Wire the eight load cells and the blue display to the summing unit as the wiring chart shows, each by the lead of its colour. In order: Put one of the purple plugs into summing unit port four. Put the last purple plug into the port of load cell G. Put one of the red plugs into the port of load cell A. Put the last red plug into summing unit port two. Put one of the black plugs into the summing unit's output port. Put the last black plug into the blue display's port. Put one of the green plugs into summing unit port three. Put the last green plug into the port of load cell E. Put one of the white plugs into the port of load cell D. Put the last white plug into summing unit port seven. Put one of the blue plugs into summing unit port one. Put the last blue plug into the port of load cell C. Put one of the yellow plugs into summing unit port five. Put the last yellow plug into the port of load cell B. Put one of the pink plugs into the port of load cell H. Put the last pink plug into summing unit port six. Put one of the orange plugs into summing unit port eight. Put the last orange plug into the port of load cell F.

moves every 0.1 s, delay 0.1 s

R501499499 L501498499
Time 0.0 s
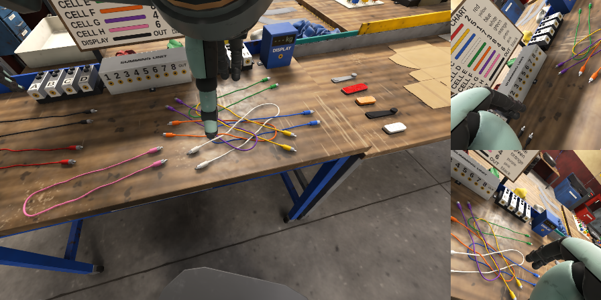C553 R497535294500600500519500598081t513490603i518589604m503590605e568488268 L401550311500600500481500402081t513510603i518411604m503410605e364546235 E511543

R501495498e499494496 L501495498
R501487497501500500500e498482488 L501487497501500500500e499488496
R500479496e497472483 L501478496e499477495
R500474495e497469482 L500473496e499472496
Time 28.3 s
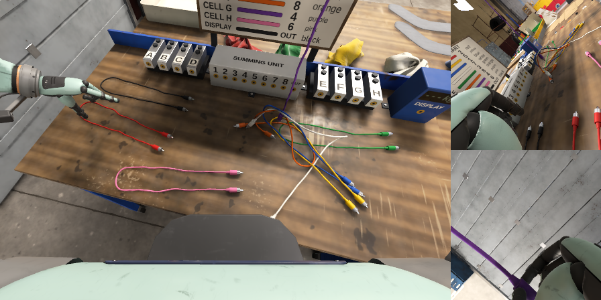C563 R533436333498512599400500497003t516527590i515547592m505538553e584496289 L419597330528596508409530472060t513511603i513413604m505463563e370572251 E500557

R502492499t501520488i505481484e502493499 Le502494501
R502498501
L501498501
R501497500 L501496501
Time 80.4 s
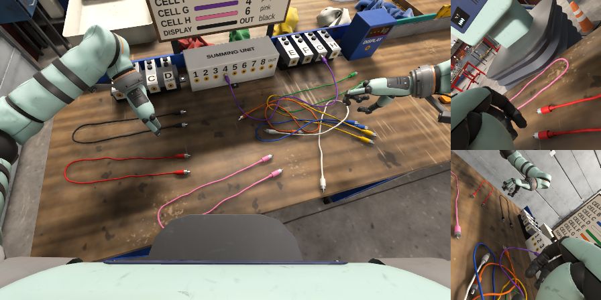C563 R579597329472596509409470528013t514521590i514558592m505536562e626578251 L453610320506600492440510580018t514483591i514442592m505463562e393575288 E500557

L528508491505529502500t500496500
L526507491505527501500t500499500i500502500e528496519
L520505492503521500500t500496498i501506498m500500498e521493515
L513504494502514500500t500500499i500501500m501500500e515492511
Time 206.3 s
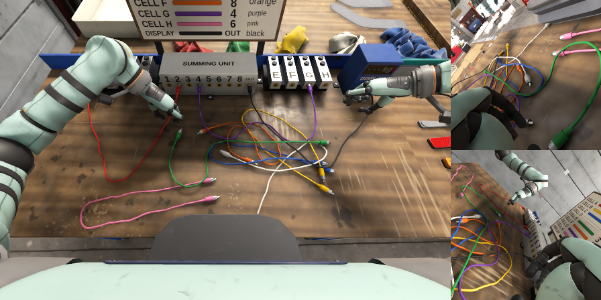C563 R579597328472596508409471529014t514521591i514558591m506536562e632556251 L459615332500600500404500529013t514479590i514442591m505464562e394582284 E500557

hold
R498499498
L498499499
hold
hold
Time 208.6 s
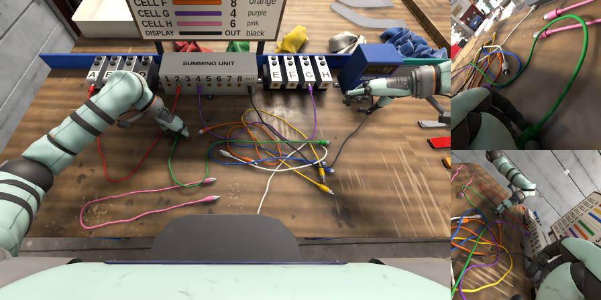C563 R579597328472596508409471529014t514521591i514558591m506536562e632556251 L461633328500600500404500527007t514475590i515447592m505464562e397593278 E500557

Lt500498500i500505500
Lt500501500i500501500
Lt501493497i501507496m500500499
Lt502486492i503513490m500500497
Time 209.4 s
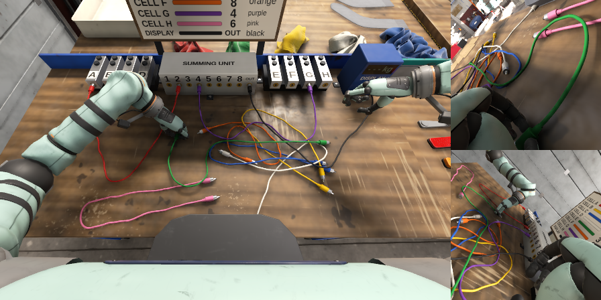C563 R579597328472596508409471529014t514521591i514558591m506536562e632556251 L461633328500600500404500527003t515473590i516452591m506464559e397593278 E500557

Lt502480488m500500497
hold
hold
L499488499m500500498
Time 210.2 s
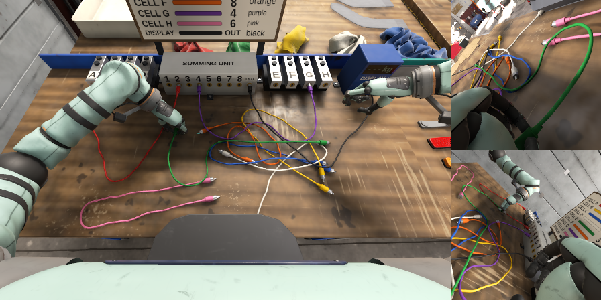C563 R579597328472596508409471529014t514521591i514558591m506536562e632556251 L462625330499600500403498525001t515472590i516452592m506464554e396589282 E500557

L516479542501481507500e525485529
L512494538501485505500
L506506527501493502500
L501507513
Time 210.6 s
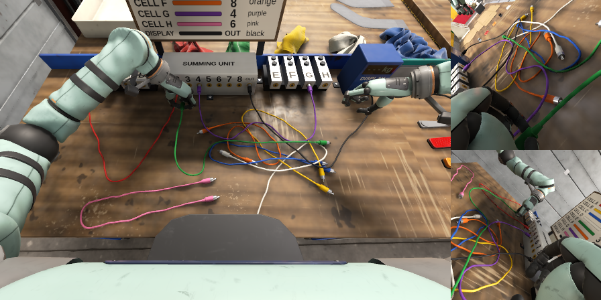C563 R579597328472596508409471529014t514521591i514558591m506536562e632556251 L467616346490600499400490502002t515472590i516452592m506463553e404582292 E500557

hold
L499499499
L499499499501499500500
hold
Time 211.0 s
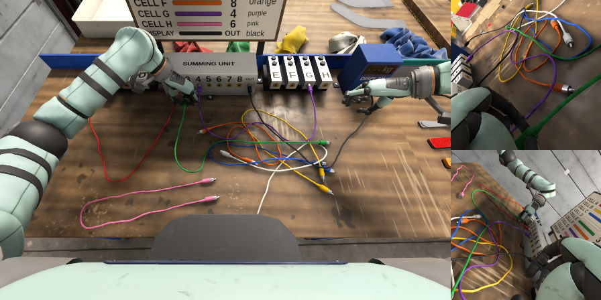C563 R579597328472596508409471529014t514521591i514558591m506536562e632556250 L468618349490599500401490500002t515472590i515452592m506463553e407582294 E500557

hold
hold
hold
hold
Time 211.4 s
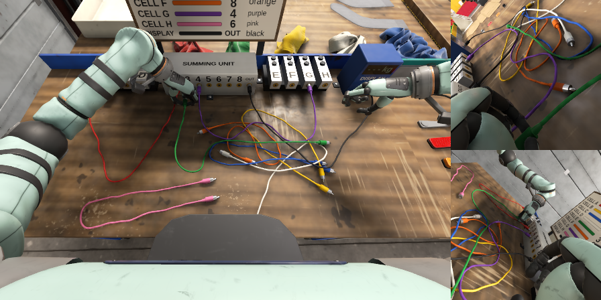C563 R579597328472596508409471529014t514521591i514558591m506536562e632556250 L468619349490599500401490500002t515472590i515452592m506463553e407582294 E500557

hold
hold
hold
hold
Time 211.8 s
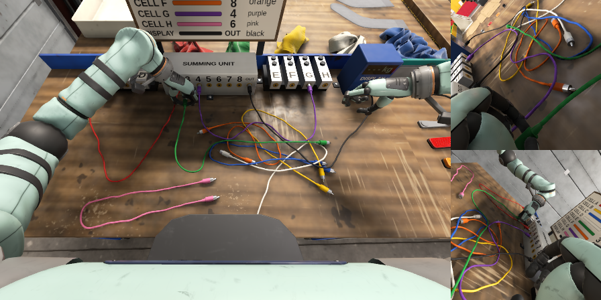C563 R579597328472596508409471529014t514521591i514558591m506536562e632556251 L468619349490599500401490500002t515472590i515452592m506463553e407582294 E500557

hold
hold
L500502511498501500500
L500505522497502500500
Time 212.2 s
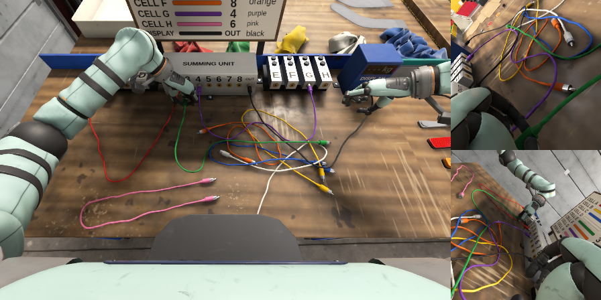C563 R579597328472596508409471529014t514521591i514558591m506536562e632556251 L468619350490599500401490500002t515472590i515452592m506463553e407582294 E500557

L500507526497502500500
L500507525497501500500
L500504520
L499500515500500501500
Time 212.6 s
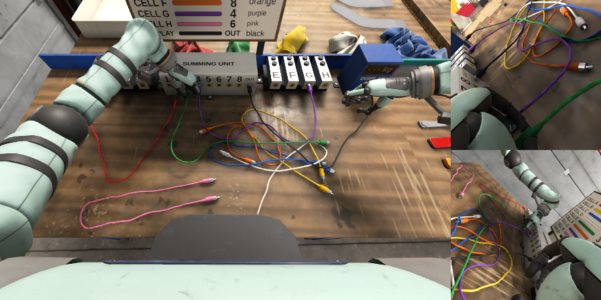C563 R579597328472596508409471529014t514521591i514558591m506536562e632556250 L468622361490599494401490503002t515472590i515452592m506463553e418579300 E500557

L498498511
L499498509
L499498510
L499498511
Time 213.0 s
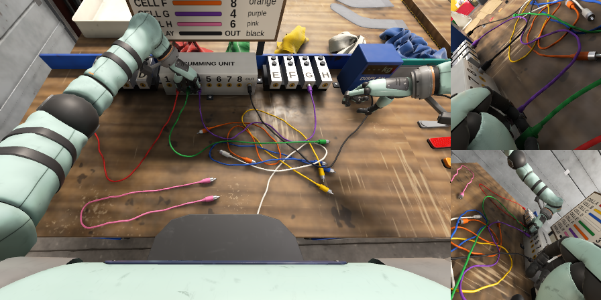C563 R579597328472596509409471529014t514521591i514558591m506536562e632556251 L468622366490599494401490503002t516472590i516452592m506463553e424575304 E500557

L499498509
Lt500481489i504519485m500499500
hold
hold
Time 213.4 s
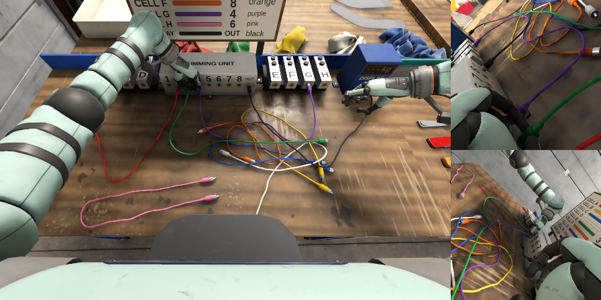C563 R579597329472596509409471529014t514521591i514558591m506536562e632556252 L468622369490599495401490503002t517472590i516452592m506462553e428573307 E500557

hold
hold
hold
hold
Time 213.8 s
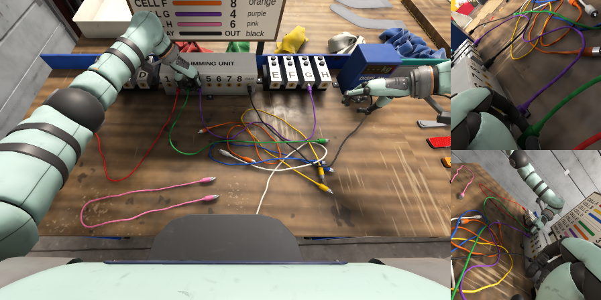C563 R579597329472596509409471529014t514521591i514558591m506536562e632556252 L468622369490599495401490503002t517472590i516452592m506462553e428573307 E500557

L499499500
L499499497
L499499496
hold
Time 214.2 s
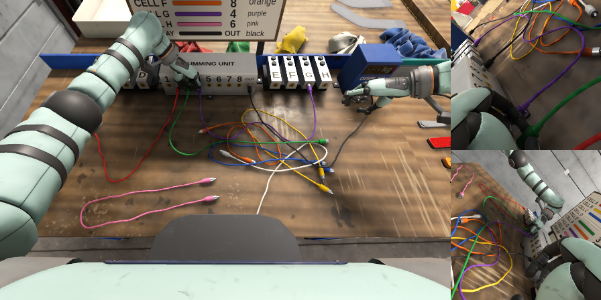C563 R579597329472596508409471529014t514521591i514558591m506536562e632556251 L468622368490599495401490503002t516472590i516452592m506462553e426574305 E500557

hold
hold
Lt502485492i503515490
Lt501495497i501506497
Lt500501500i500499500
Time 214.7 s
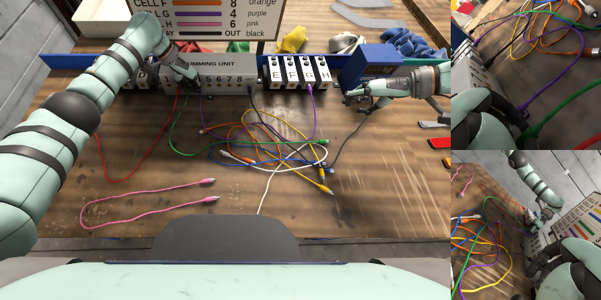C563 R579597328472596508409471529014t514521591i514558591m506536562e632556250 L468622367489599494401490503002t515472590i515452592m506462553e425574304 E500557

Lt500501500
Lt500502500i500498500
Lt500502500i500497500
Lt500505501i499493500m500500501
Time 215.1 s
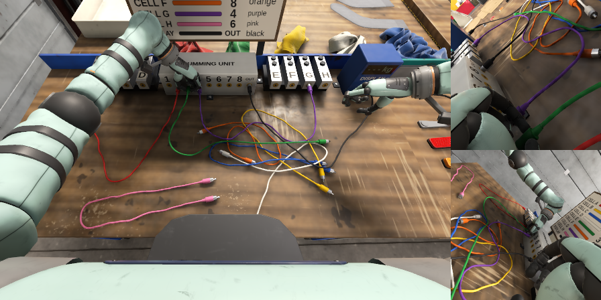C563 R579597328472596508409471529014t514521591i514558591m506536562e632556250 L468622367489599495401489503005t515474590i515451592m506462553e425574305 E500557

Lt500505501i499492500m500501504
Li499492500m500500505
Lt499503500i499492500m500500505
L500498498m500500505
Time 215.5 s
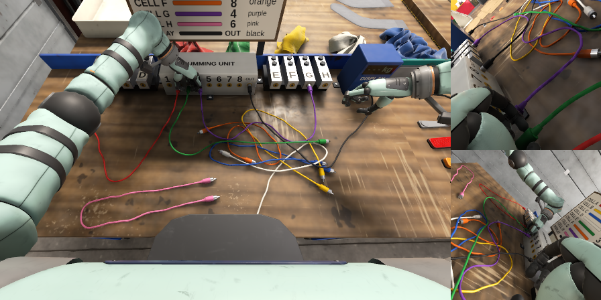C563 R579597328472596508409471529014t514521591i514558591m506536562e632556251 L468622367489599495401489503010t515478590i515448590m506462557e426574305 E500557

L500488494500500499500i499493501m500501504
L500477488501500498500t499504500i498491502m500501504
L496472474503500494500t499500500
L489472461504499490500t500499500i500500501
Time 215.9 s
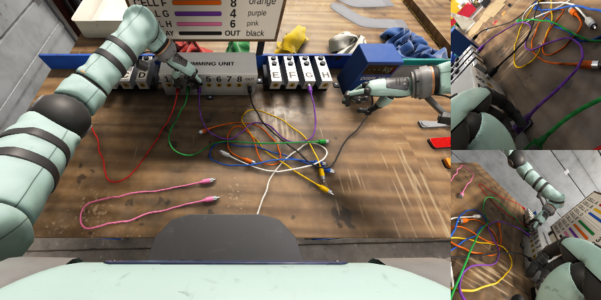C563 R579597328472596508409471529014t514521591i514558591m506536562e632556250 L468616363492600496400492503017t514481591i514440592m506463562e421575303 E500557

L473476460503496489500i500503500
L458482466501493489500i501504500
L450486471500491490500
L449487473499491491500
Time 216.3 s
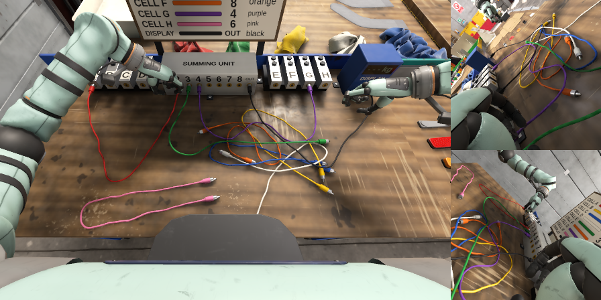C563 R579597328472596509409471529014t514521591i514558591m506536562e632556251 L456606348507600502400507495014t514479591i514441592m506463562e398581289 E500557

L448487473500491491500
L448486473500491491500
L449486473501491491500e472498454
L452488475501491492500
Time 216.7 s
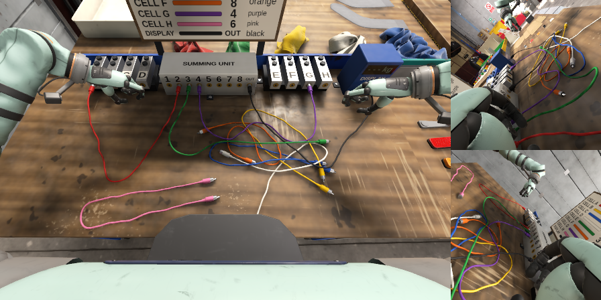C563 R579597328472596508409471529014t514521591i514558591m506536562e632556251 L434601337520598505404520481014t514479591i515442592m506463562e380580269 E500557

L461490479501493493500
L473493485500495495500
L485496493
L495498498
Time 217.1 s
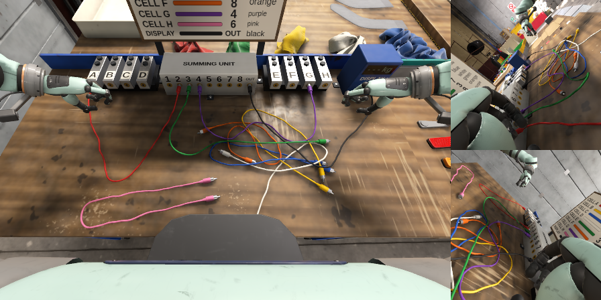C563 R579597329472596508409471529014t514521591i514558591m506536562e632556251 L420597330528596509409529472014t514479591i515442592m506463562e373579254 E500557

L500498499500500500500
L500498499
R500498498
R500499497499501499500
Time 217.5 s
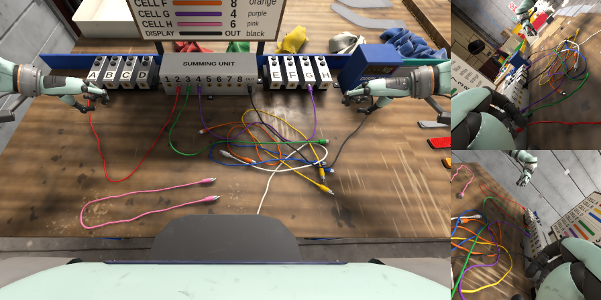C563 R579597328472596508409471529014t514521591i514558591m506536562e632556251 L419597330528596509409529472014t514479591i515442592m506463562e372579252 E500557

R499503495496502498500
R499507491492505495500e500500500 L500499499
R499510488489508491500e500502499
R499513485486511489500e500501499
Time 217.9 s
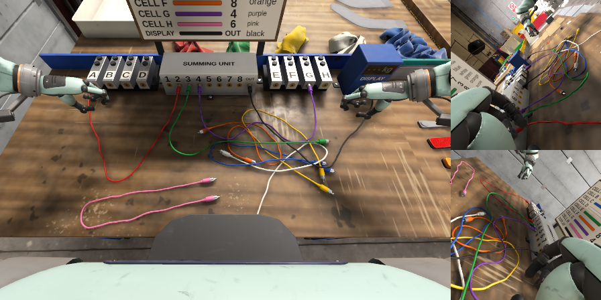C563 R579600326478598501409479536014t514521591i514558591m506536562e632555250 L419597330528596509409529472014t514479591i515442592m506463562e373579252 E500557

R500514484485514487500e501499497
R501513485487519485500e501497497
R501512487489523484500e501498497
R501509489492526485500e501498497
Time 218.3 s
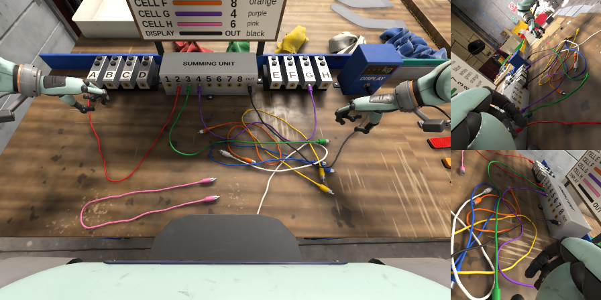C563 R580607319497599484420507559014t514521591i514558591m506536562e633555249 L419597330528596509409529472014t514479591i515442592m506463562e373579253 E500557

R501506493497528487500e501498497
R500502497502529489500e501499497
R499498500506528493500
R497494502509526496500
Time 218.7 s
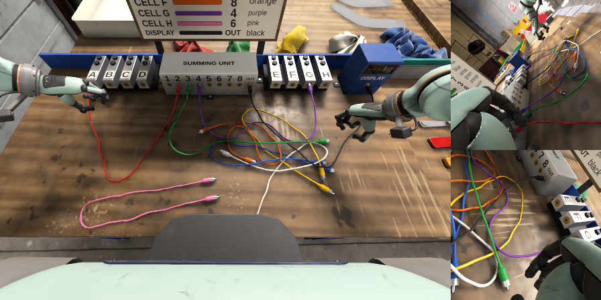C563 R580609317507598480454521586014t514521591i514558591m506536562e633554248 L419597330528596509409529472014t514479591i515442592m506463562e373579252 E500557

R495492503510523499500
R495490504511520502500
R495491504510515503500
R496492502508510503500e500501498
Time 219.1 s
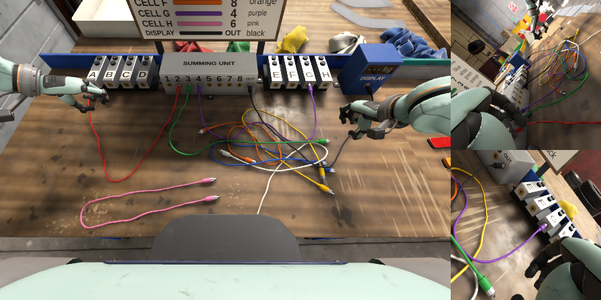C563 R578606319503600494485507599014t514521591i514558591m506536562e633553247 L419597330528596509409529472014t514479591i515442592m506463562e373578253 E500557

R497494501505506502500e500499500
R498497500502503501500
hold
hold
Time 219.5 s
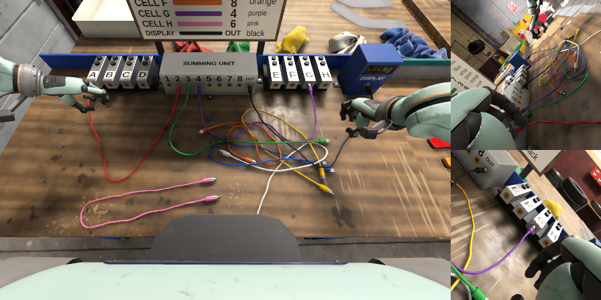C563 R577605320500600500493500600014t514521591i514558591m506536562e633553246 L419597330528596509409529472014t514479591i515442592m506463562e373579253 E500557

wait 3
R502499499
hold
hold
R498509500
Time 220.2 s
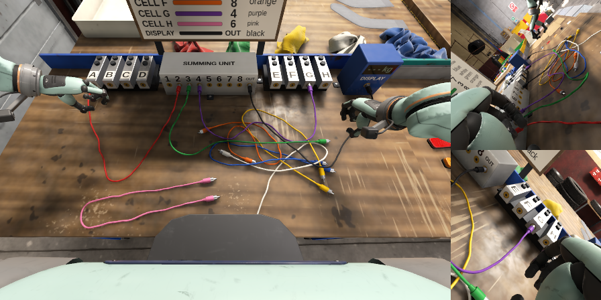C563 R577605320500600499492500600014t514521591i514558591m506536562e634553246 L419597330528596509409529472014t514479591i515442592m506463562e373579253 E500557

R497520503
R496529505
R495534505
R495534505
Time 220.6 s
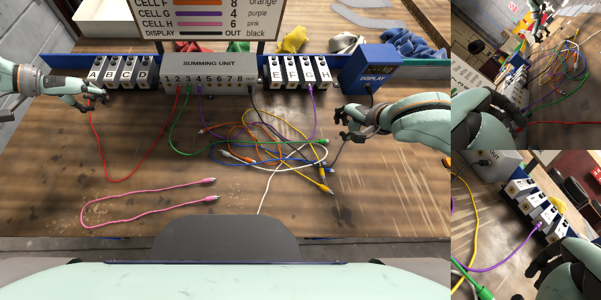C563 R576613322500600499492501600014t514521591i514558591m506536562e632561247 L419597330528596509409529472014t514479591i515442592m506463562e373579253 E500557

R495530504
R497523502
R498517501501500500500
R499515499
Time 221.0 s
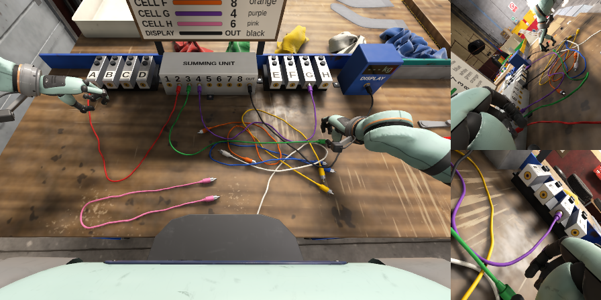C563 R574626324500600499492501600014t514521591i514558591m506536562e629574248 L419597330528596509409529472014t514479591i515442592m506463562e373579252 E500557

R501513499
R500507499
hold
hold
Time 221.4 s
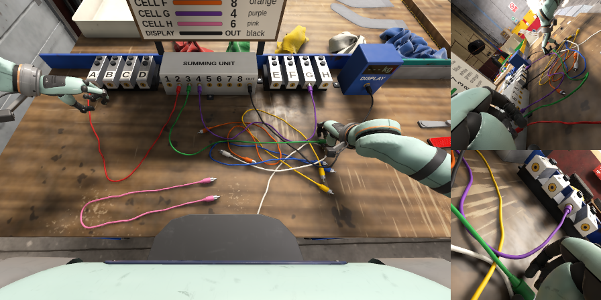C563 R574632324500600500492500600014t514521591i514558591m506536562e627578247 L419597330528596509409529472014t514479591i515442592m506463562e373579253 E500557

Rt500503499i500498500
Rt500506499i500495500
Rt500505500
Ri500495500
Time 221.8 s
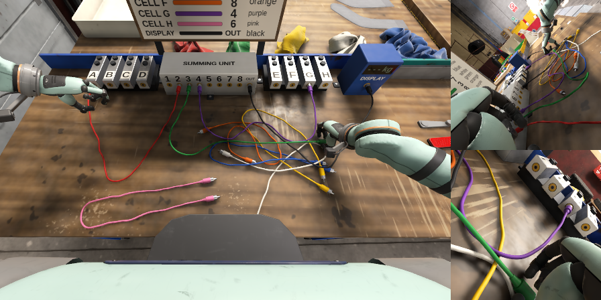C563 R574632324500600500492500600011t514523590i514556591m506536562e627578247 L419597330528596509409529472014t514479591i515442592m506463562e373579253 E500557

Ri500495500
Rt500501500
Rt500502499i500495500
Rt500503499i500499500
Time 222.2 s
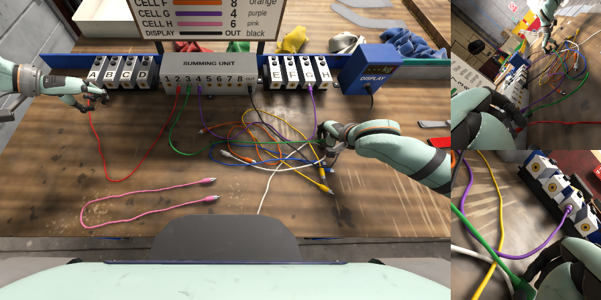C563 R574632324500600500492500600005t514526591i515551592m506536562e627578247 L419597330528596509409529472014t514479591i515442592m506463562e373579253 E500557

Rt501503498i501496498
Rt501511494i502488493m500500498
Rt503518490i504482488m500500497
Rt503520488i503481486
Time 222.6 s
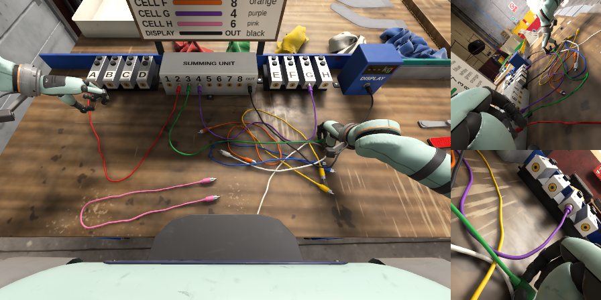C563 R574632324500600500492500600003t515527590i517549592m506536562e627578247 L419597330528596509409529472014t514479591i515442592m506463562e373579253 E500557

Ri500482487m500500497
Ri502481486m500500497
Rt503521487
Ri504480486m500500497
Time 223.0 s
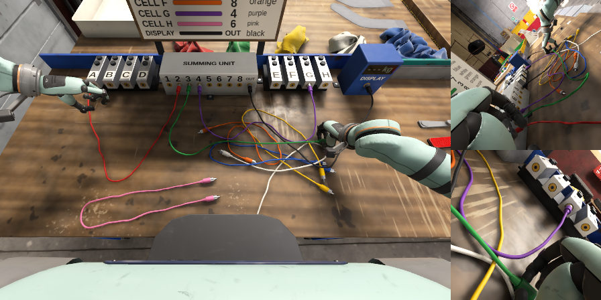C563 R574632324500600500492500600002t514528590i516548592m506536558e627578247 L419597330528596509409529472014t514479591i515442592m506463562e373579253 E500557

hold
hold
Ri504479485m500500498
hold
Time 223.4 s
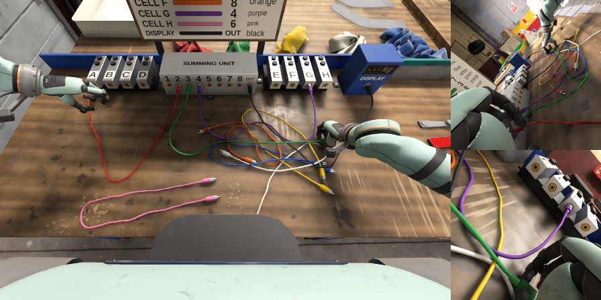C563 R574632324500600500492500600002t514528590i516548592m506536555e627578247 L419597330528596509409529472014t514479591i515442592m506463562e373579253 E500557

hold
R501489499t504522486i505479484m500501499
R501478499
R500472499
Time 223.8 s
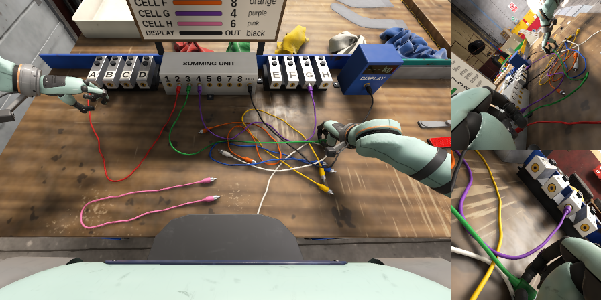C563 R574631324500600500492500600002t514528591i516548593m506537554e628577247 L419597330528596509409529472014t514479591i515442592m506463562e373579253 E500557

R500473499
R500483499
hold
hold
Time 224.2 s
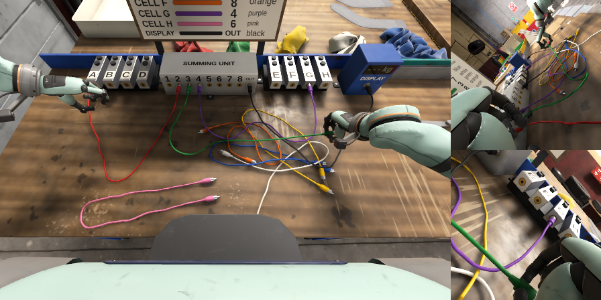C563 R574621324500600500492500600002t514528591i515548593m506537553e630570249 L419597330528596509409529472014t514479591i515442592m506463562e373579253 E500557

R500499499
R499499500500499500500
R495497503500493500500
R490496506500486500500
R484495510500479500500
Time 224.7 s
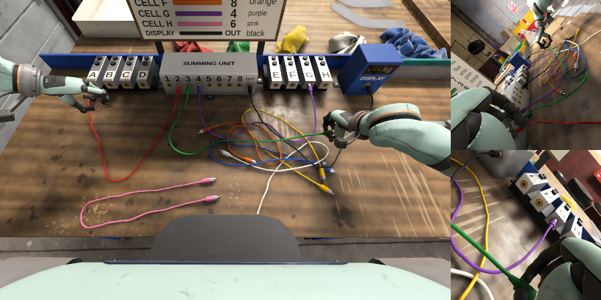C563 R573621325500600500488500599002t514528591i515548593m506537553e630570250 L419597330528596509409529472014t514479591i515442592m506463562e373579253 E500557

R480495512500474500500
R479494513500471500500
R479493514500470501500
R478493514500471501500
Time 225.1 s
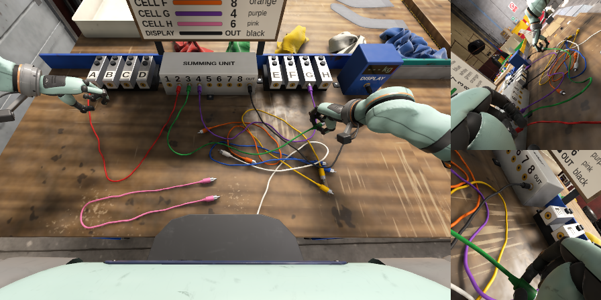C563 R565619330501600499452501588002t514528591i515548593m506537553e628569257 L419597330528596509409529472014t514479591i515442592m506463562e373579253 E500557

R478494513501471501500
R479494513501470500500
R479494514500470500500
R478493514500471500500
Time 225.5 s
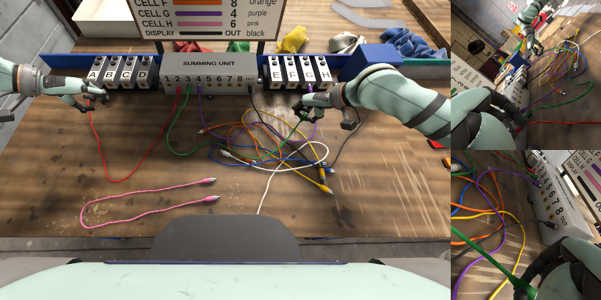C563 R555617336500600500419500558002t514528591i515548593m506537553e622570269 L419597330528596509409529472014t514479591i515442592m506463562e373578252 E500557

R478494514500471500500
R478495514500471500500
R480497515500473500500
R487503516501482500500
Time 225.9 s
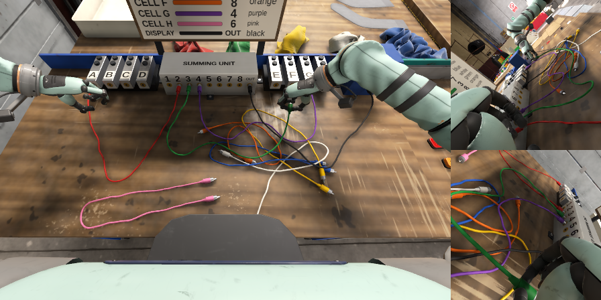C563 R546615343500600499402500518002t514528591i515548593m506537553e612573283 L419597329528596509409529472014t514479591i515442592m506463562e373578252 E500557

R495509516501492500500
R499507510
hold
hold
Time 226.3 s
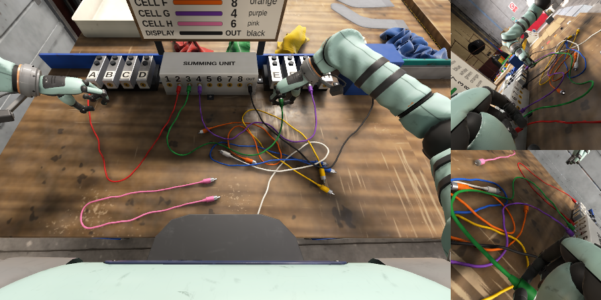C563 R542618349500600500400500500002t514528591i515548593m506537553e603575290 L419597329528596509409529472014t514479591i515442592m506463562e373578252 E500557

hold
R501503511497499500500
R500507523493498500500
R499508527492499500500
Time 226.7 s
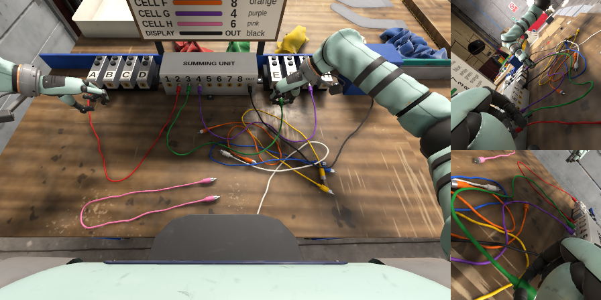C563 R542619352500600498400500499002t514528591i515548593m506537553e600575292 L419597329528596509409529472014t514479591i515442592m506463562e372579252 E500557

R499506526494499500500
R500502520497499499500
R501499514499500499500
R501498510
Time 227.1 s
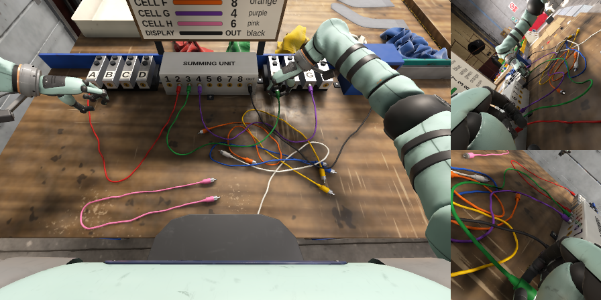C563 R542622362500599488400500497002t514528591i515548593m506537553e586572301 L419597329528596509409529472014t514479591i515442592m506463562e373578252 E500557

R501498509
R502498510
R503498511
R503498509
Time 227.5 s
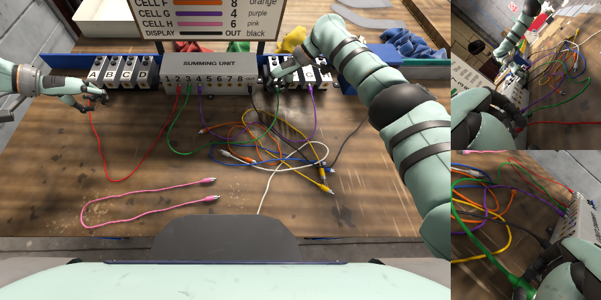C563 R542622367500599488400500497002t516528591i515548593m506537553e578569306 L419597330528596509409529472014t514479591i515442592m506463562e373579253 E500557

R502499505
hold
hold
R502499500
